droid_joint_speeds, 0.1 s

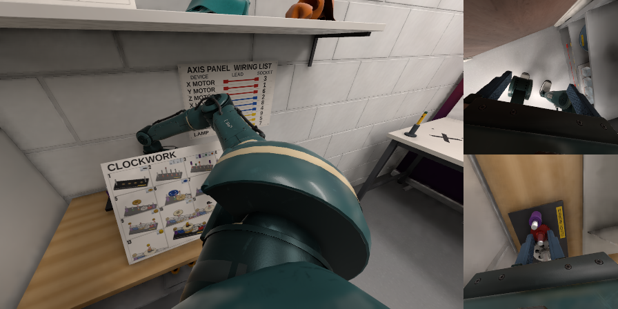R joints 98 60 -123 69 104 -67 145, 497 -485 830, 0 0 -100, -65 76 0, 26. L joints 4 27 -48 115 18 -90 60, 292 112 664, 10 -6 -99, 13 -99 7, 110. Torso joints 365. Base. Head -72 34. Camera 57 -85 1311, 25 -78 -57, -95 -31 0

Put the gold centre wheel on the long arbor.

[0.41, 0.08, 0.08, 0.09, -0.04, -0.45, 0.02, 0.76, 0.00, -0.01, 0.00, -0.01, -0.01, 0.01, 0.00, 0.00, 0.003, 0.000, 0.000, 0.00, 0.00, 0.00]
